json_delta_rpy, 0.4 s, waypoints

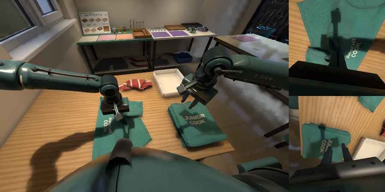R 359 -247 970, 14 0 -99, 86 49 12, 30. L 400 59 869, 0 0 -100, 1 100 0, 3. Base. Head -10 46. Camera 109 -14 1312, 68 -12 -72, -17 -99 0

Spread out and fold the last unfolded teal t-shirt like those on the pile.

{"right": {"position": {"x": 0.0, "y": 0.2, "z": 0.1}, "rotation": {"roll": -0.3, "pitch": 0.0, "yaw": 0.4}}, "left": {"position": {"x": 0.2, "y": 20.0, "z": 27.6}, "rotation": {"roll": -0.3, "pitch": 0.5, "yaw": 0.0}, "grip": 0.01}, "base": {"forward": -0.1, "left": 0.0, "turn_left": 0.0}}
